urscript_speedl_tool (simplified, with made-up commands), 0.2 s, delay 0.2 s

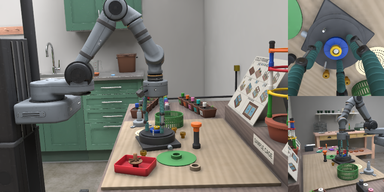R 39 356 1212, 0 100 0, -100 0 5, 66. Base. Camera 439, -1 18 98, 100 4 0

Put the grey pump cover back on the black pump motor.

speedl(in_tool([-0.047, 0.016, -0.103, 0.00, 0.00, -0.04]), a=5)
rq_move(182)
set_base([0.000, 0.000, 0.00])
